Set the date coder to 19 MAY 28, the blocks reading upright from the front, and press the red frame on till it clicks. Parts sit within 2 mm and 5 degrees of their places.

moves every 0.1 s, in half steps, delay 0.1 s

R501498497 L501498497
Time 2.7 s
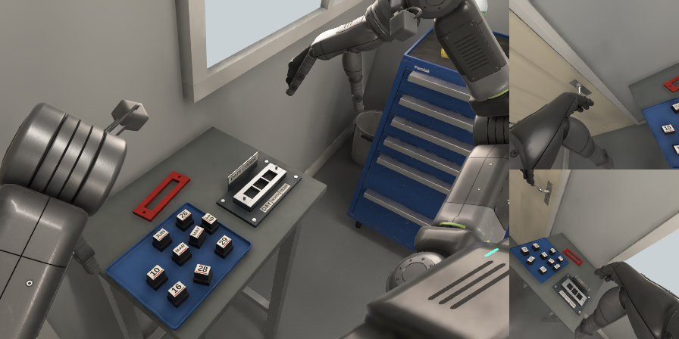C543 R533586387500600500407500538096t515488623i521606624m504606625r487607622l472604602e612590376 L443600316500600500593500462096t515512623i521394624m504394625r487393622l472396602e455582234

Rm500498500
Ri498500500m500481499r500489501l500498501
Ri496500500m500456485r500458494l502476507
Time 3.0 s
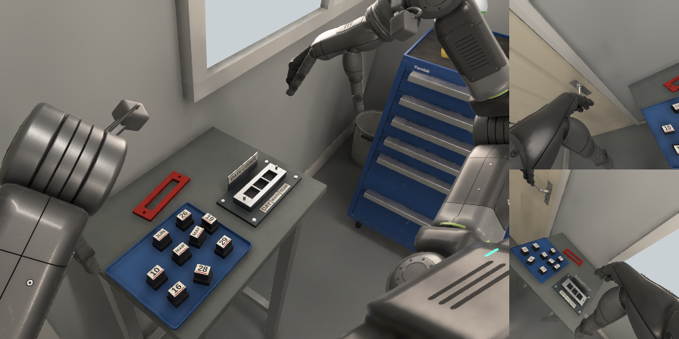C543 R533586387500600500407500538096t515488623i521606624m504606625r487607622l472604602e612590376 L443600316500600500593500462096t515512623i521394624m504394625r487393622l472396602e455582234

Ri495500500m502446462r502437467l506446496
Rm502461457r503451448l507440468
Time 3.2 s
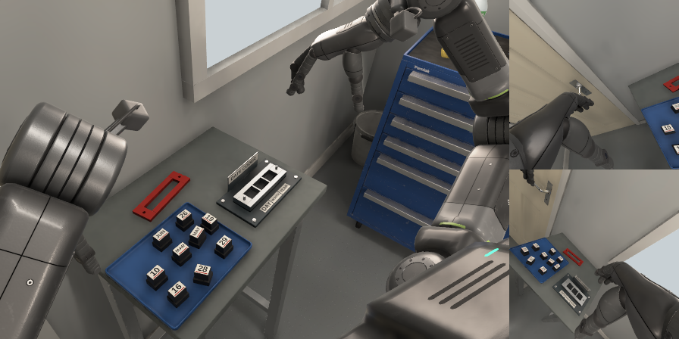C543 R533586387500600500407500538091t515488623i519605624m504582622r487588622l472597606e612590376 L443600316500600500593500462096t515512623i521394624m504394625r487393622l472396602e455582234

Ri498500500m502484470r502479458l505464455
Rl501490466
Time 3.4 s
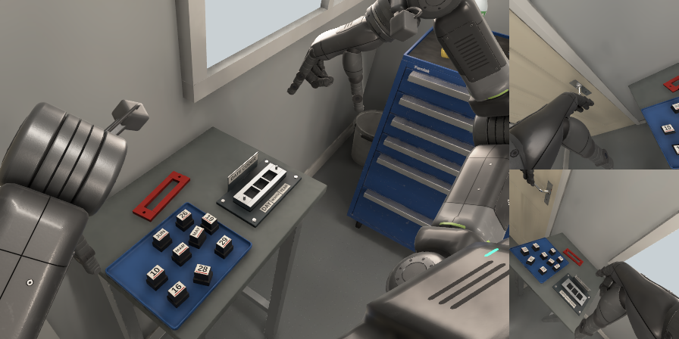C543 R533586387500600500407500538073t515488623i516604624m505547590r489542589l477548596e612590376 L443600316500600500593500462096t515512623i521394624m504394625r487393622l472396602e455582234

Rm500499494l500501485
Ri500499500m500500496r500501495
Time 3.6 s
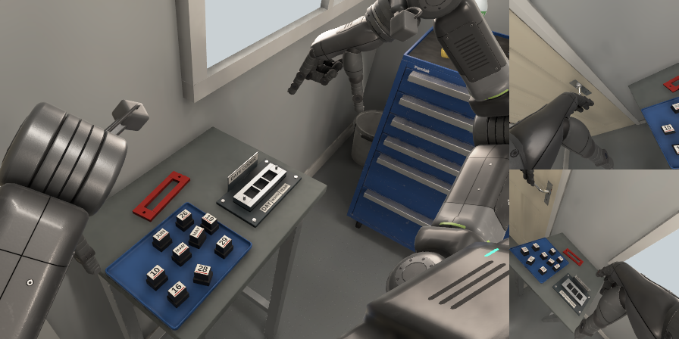C543 R533586387500600500407500538072t515488623i515605624m506544578r490539570l478538564e612590376 L443600316500600500593500462096t515512623i521394624m504394625r487393622l472396602e455582234

R496502495t500506501i500494501l501501497
R488508492t500511501i500489501
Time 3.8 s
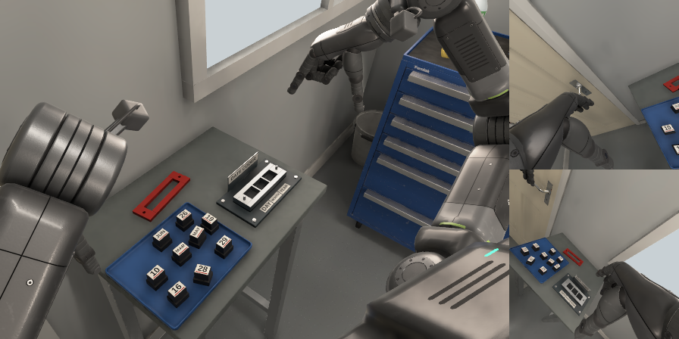C543 R533586387500600500407500538072t515488623i515605624m506544575r490540569l478539561e612590376 L443600316500600500593500462096t515512623i521394624m504394625r487393622l472396602e455582234

R476522489t500512501i500486501l500500499
R461538484t500513500i500486500
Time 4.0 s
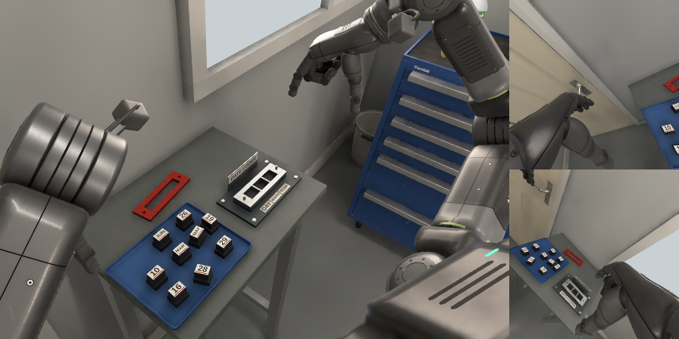C543 R532587387500600500407500538062t515494624i515598625m506544575r490540566l479539560e612591376 L443600316500600500593500462096t515512623i521394624m504394625r487393622l472396602e455582234

R449548478t500512500i500487500
R444554476t500513500i500487500
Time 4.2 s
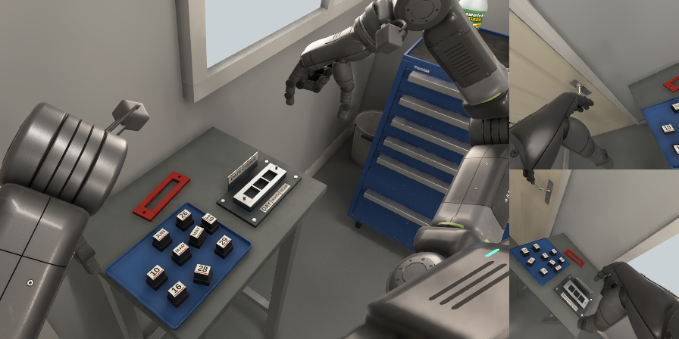C543 R528591386500600500407500538049t515502624i515589625m506544575r490540566l479539560e611592377 L443600316500600500593500462096t515512623i521394624m504394625r487393622l472396602e455582234

R442556477500502500500t500513500i500488500
R441558475t500511500i500489500
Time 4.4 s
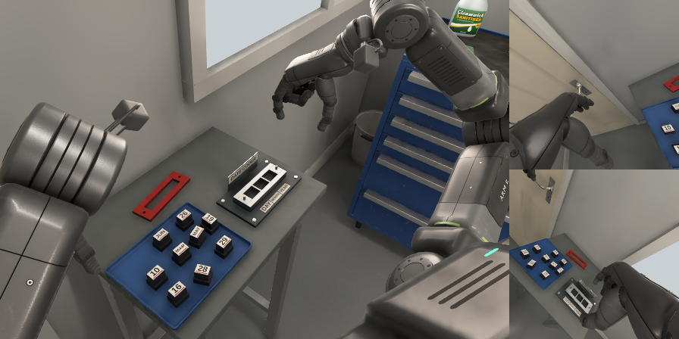C543 R523597383500600500407500538037t515510624i515580625m506544575r490540566l478539560e609592379 L443600316500600500593500462096t515512623i521394624m504394625r487393622l472396602e455582234

R442556477t500509500i500495500
R442556477t500503500i500499500
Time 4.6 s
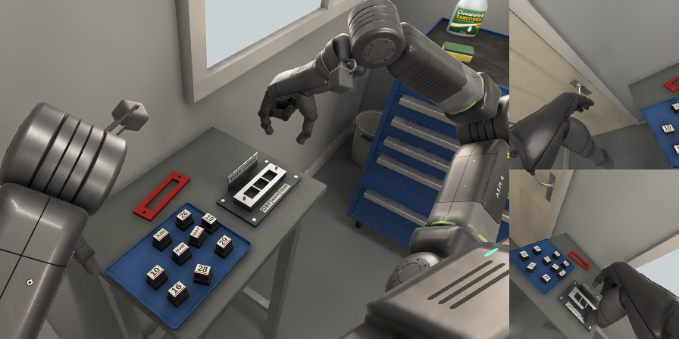C543 R516604381501600500408501538026t515518624i516573625m506544574r490540566l478539560e607591380 L443600316500600500593500462096t515512623i521394624m504394625r487393622l472396602e455582234

R442554477t501510498i501487497m500500498r500500499l501500499
R441554475501502502500t500501500i500498500m501500500r500500501l501500500
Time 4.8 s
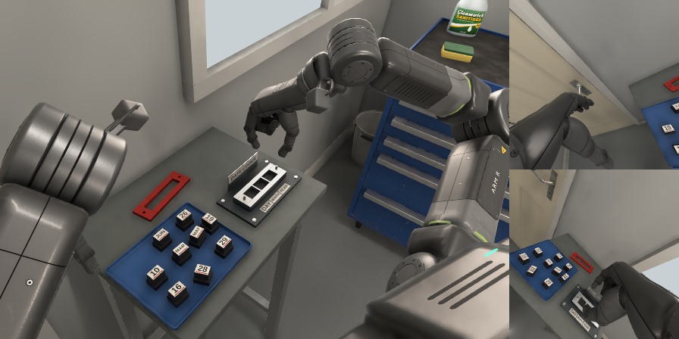C543 R510610379501600500408501538021t515521624i516571625m506544574r490540566l478539560e604590381 L443600316500600500593500462096t515512623i521394624m504394625r487393622l472396602e455582234

R441556475t500507499i500494499m500499500r500500499
R442554477t501522494i502481494m500500498r500500498l500500498
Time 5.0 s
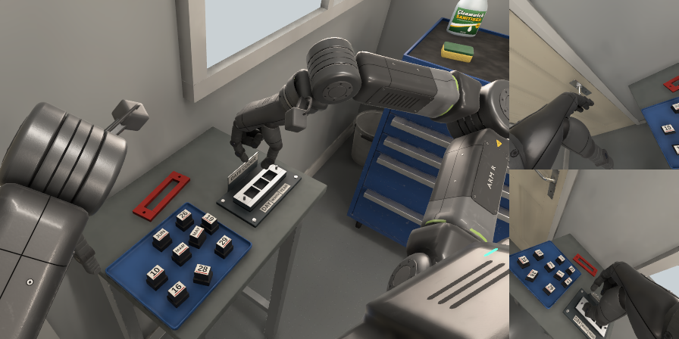C543 R503616376501600500408501539013t516526624i516564624m506544573r490540566l479539559e601586381 L443600316500600500593500462096t515512623i521394624m504394625r487393622l472396602e455582234

R443556479t499499501i499503501m499500500r500501500l500500501
R445558478r500500501l500500501
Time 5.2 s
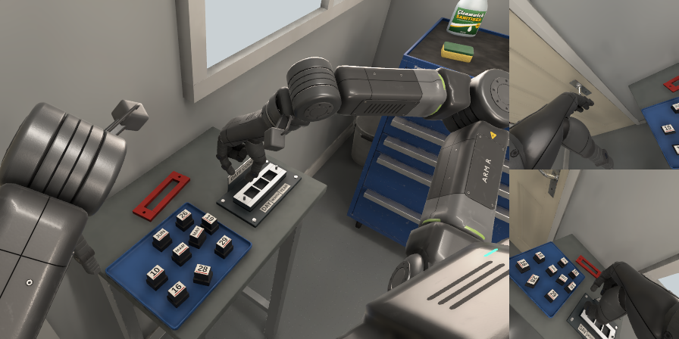C543 R497622374501600500408501539003t516533622i516559623m506543573r490540565l479539559e596582381 L443600316500600500593500462096t515512623i521394624m504394625r487393622l472396602e455582234

R447558477t499487503m500500502
R448562479501502502500
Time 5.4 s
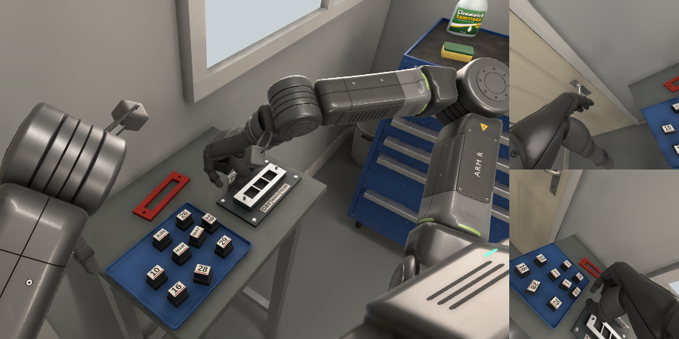C543 R491629372501600500408501539009t515529624i515564625m506543574r490540566l479539560e591577381 L443600316500600500593500462096t515512623i521394624m504394625r487393622l472396602e455582234

R453564481i500502500
R460566482
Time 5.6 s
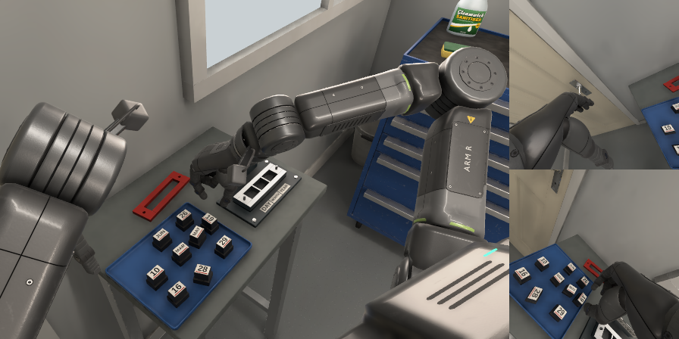C543 R486636370501600500408501540016t515525625i515568626m506543574r490540566l479539560e583573380 L443600316500600500593500462096t515512623i521394624m504394625r487393622l472396602e455582234

R470562487
R483552492
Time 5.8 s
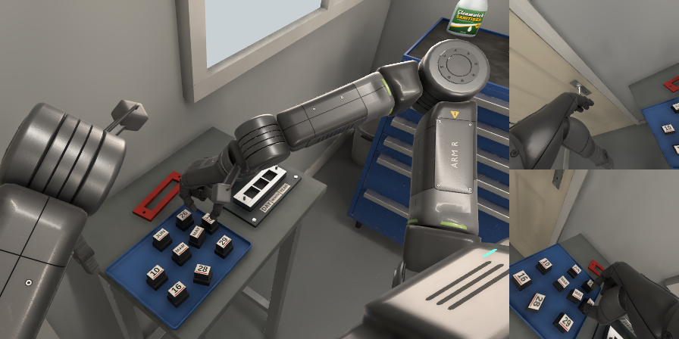C543 R480645368501600500408501540017t515524625i515569625m506543574r490540566l479539560e573572381 L443600316500600500593500462096t515512623i521394624m504394625r487393622l472396602e455582234

R494538496
R499524498
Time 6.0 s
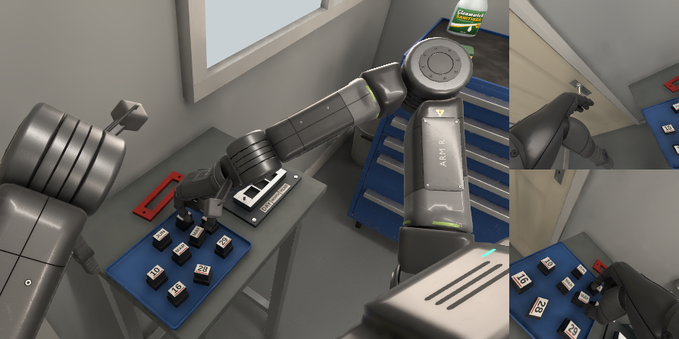C543 R479650367501600500408501540017t515524625i515569625m506543574r490540566l479539560e571572381 L443600316500600500593500462096t515512623i521394624m504394625r487393622l472396602e455582234

R499510498
R501502497
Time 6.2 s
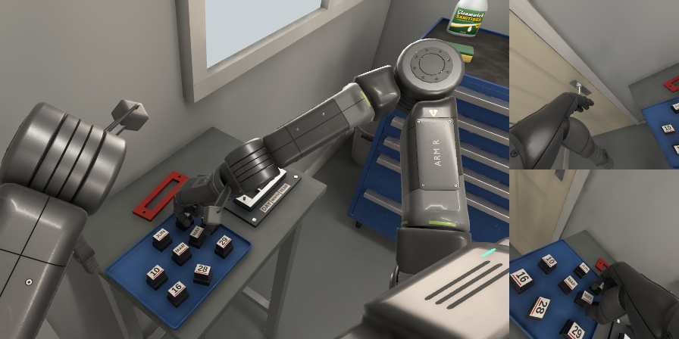C543 R479653367500600500408500540017t515524625i515569625m506543574r490540566l479539560e570573382 L443600316500600500593500462096t515512623i521394624m504394625r487393622l472396602e455582234

hold
hold
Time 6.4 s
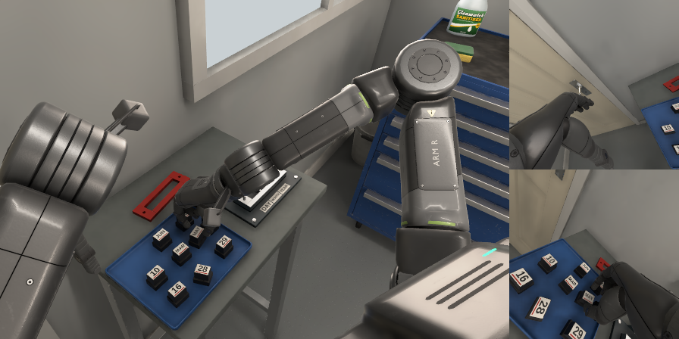C543 R478653367500600500408500540017t515524625i515569625m506543574r490540566l479539560e569573382 L443600316500600500593500462096t515512623i521394624m504394625r487393622l472396602e455582234

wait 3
R501494497
hold
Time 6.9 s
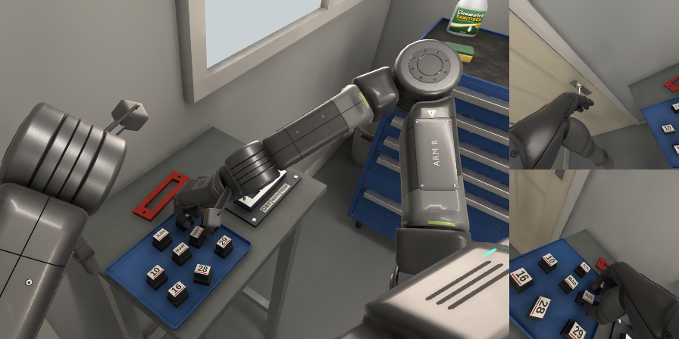C543 R479653367500600500408500540017t515524625i515569625m506543574r490540566l479539560e570573382 L443600316500600500593500462096t515512623i521394624m504394625r487393622l472396602e455582234

hold
hold
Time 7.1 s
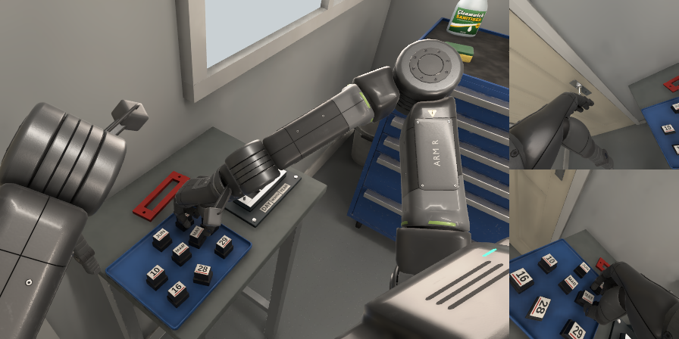C543 R479653367500600500408500540017t515524625i515569625m506543574r490540566l479539560e570573382 L443600316500600500593500462096t515512623i521394624m504394625r487393622l472396602e455582234

R501514497t501504500i500497500
R499526498t501506500i500495500
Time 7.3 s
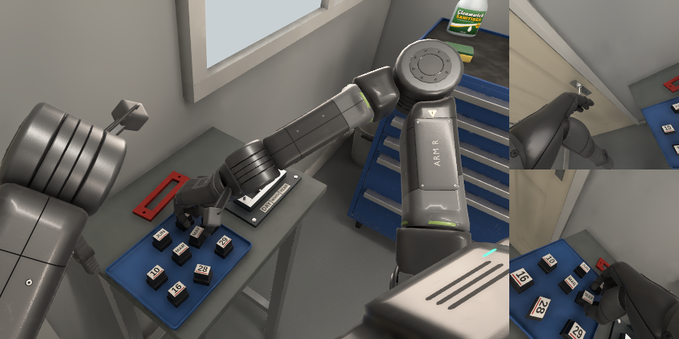C543 R478654367500600500408500540016t515525625i515569625m506543574r490540566l479539560e569573382 L443600316500600500593500462096t515512623i521394624m504394625r487393622l472396602e455582234

R501526497t500506500i500495500
R501512497t500505500i500495500
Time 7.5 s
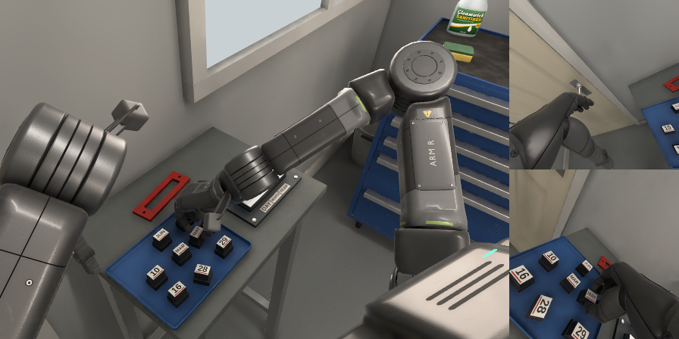C543 R478657367500600500408500540011t515529625i515566626m506543574r490540566l479539560e568574383 L443600316500600500593500462096t515512623i521394624m504394625r487393622l472396602e455582234

R501504497t500504500i500495500
Rt500500499i500498500
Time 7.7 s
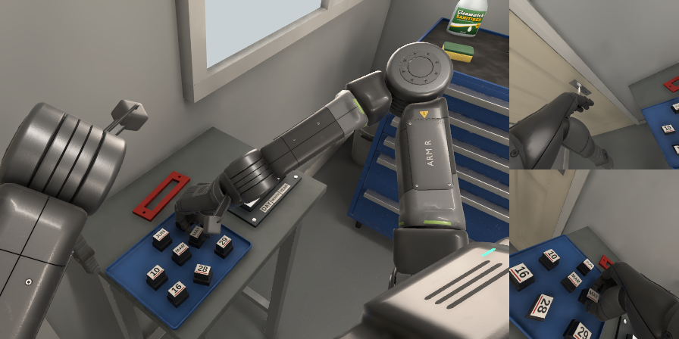C543 R478658367500600500408500540008t515531625i515564626m506543574r490540566l479539560e568575383 L443600316500600500593500462096t515512623i521394624m504394625r487393622l472396602e455582234

Rt500504498i500495498m500500499r500500499l500500499
R501496497t500508498i501493498m500500497r500500497l500500497
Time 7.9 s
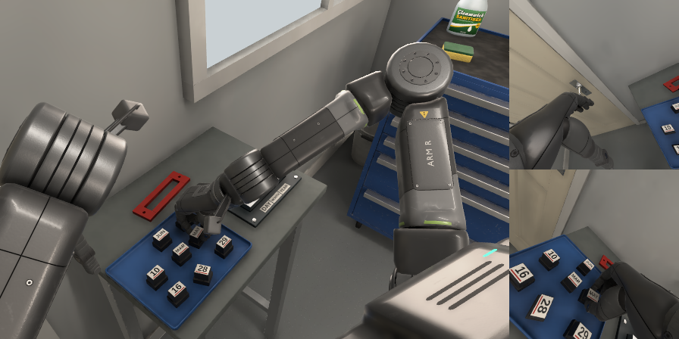C543 R478658367500600500408500540008t515531624i515563626m506543574r490540566l479539560e567575383 L443600316500600500593500462096t515512623i521394624m504394625r487393622l472396602e455582234

R501486497l501500497
R502468499m500500497r500500497
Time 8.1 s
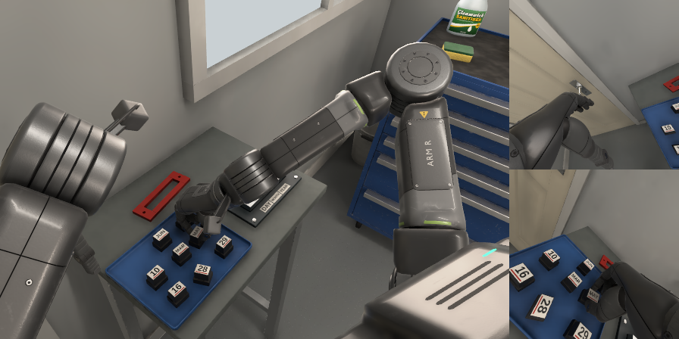C543 R478658367500600500408500540007t515531624i515562625m506544573r490540564l479539558e568575383 L443600316500600500593500462096t515512623i521394624m504394625r487393622l472396602e455582234

R503442501m500500497r500500497l501501498
R509422507500502500500t501506498i501493498m500500497l500500498
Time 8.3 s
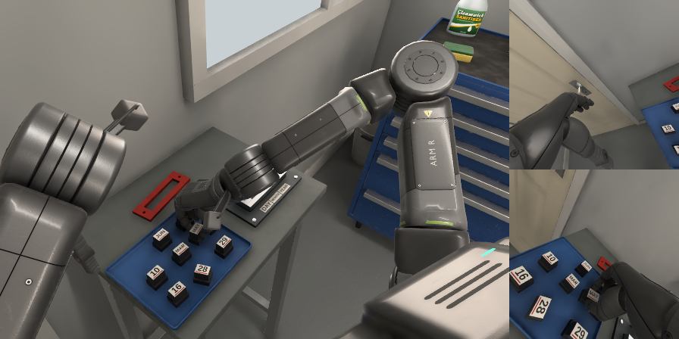C543 R478654368500600500408500540006t515532624i515563626m506544571r490540563l479539557e569574383 L443600316500600500593500462096t515512623i521394624m504394625r487393622l472396602e455582234

R535430537496506502500m500500497r500500497l500500498
R563452571494512502500m500500497l500500498
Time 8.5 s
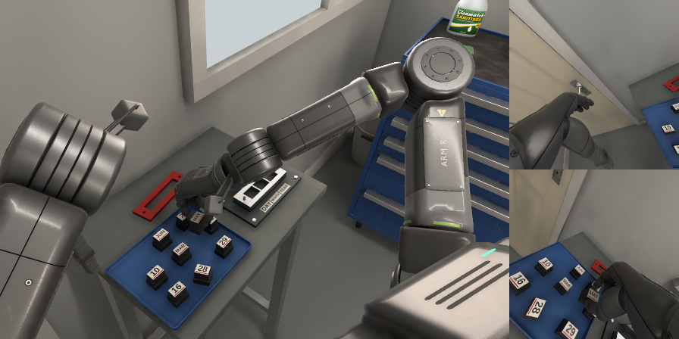C543 R480645369500600500409500541006t515532624i515563626m506544569r490540561l479539555e573572381 L443600316500600500593500462096t515512623i521394624m504394625r487393622l472396602e455582234

R577478589494514502500
R576494587494514502500m500500497r500501498l500501498e594570506
